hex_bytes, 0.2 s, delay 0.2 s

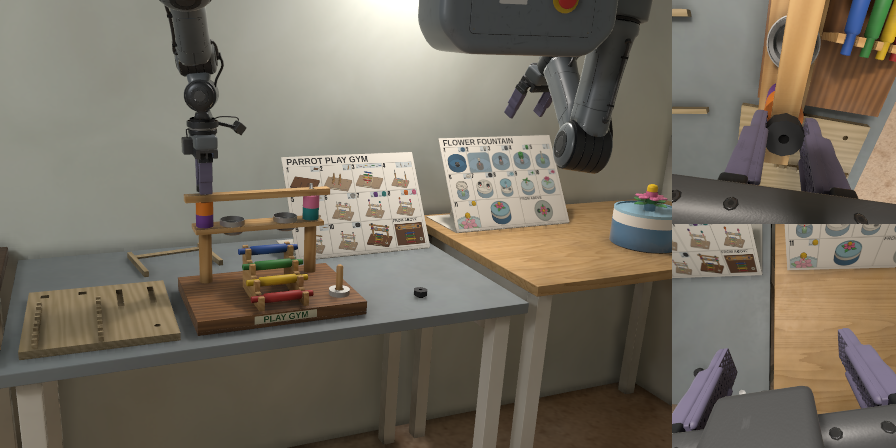R 490 180 1729, -26 87 43, 86 0 52, 94. L -290 351 1497, 1 100 0, 35 0 -94, 31. Base. Camera 615, 1 28 96, 100 -3 0

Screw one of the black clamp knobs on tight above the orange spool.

800800800800800800000800800800800800800916800800800
